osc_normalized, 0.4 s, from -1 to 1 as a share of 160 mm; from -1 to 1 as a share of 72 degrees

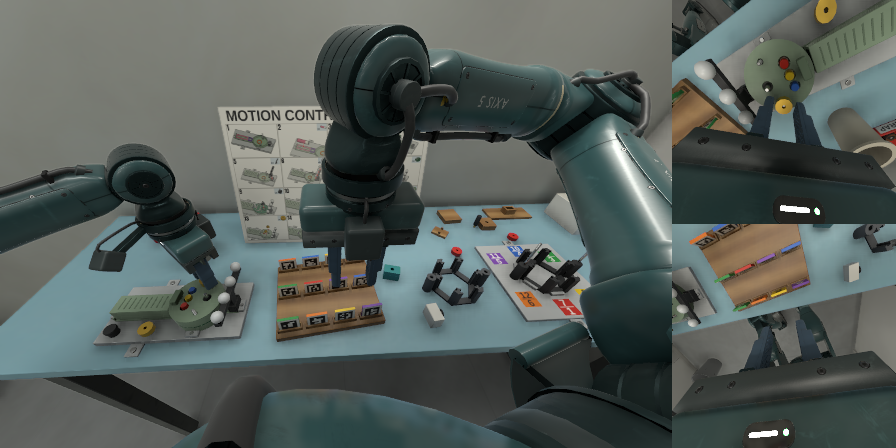R 274 -107 177, 0 0 -100, -28 -96 0, 33. L 434 117 69, 0 0 -100, 83 55 0, 28. Base. Head -19 40. Camera 110 -27 414, 72 -25 -64, -32 -95 0

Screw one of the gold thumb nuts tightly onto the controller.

[0.000, 0.000, 0.000, 0.000, 0.000, 0.000, 0.39, 0.000, 0.005, -0.002, -0.001, -0.002, 0.571, 0.36, 0.000, 0.000, 0.000, 0.000, 0.000]
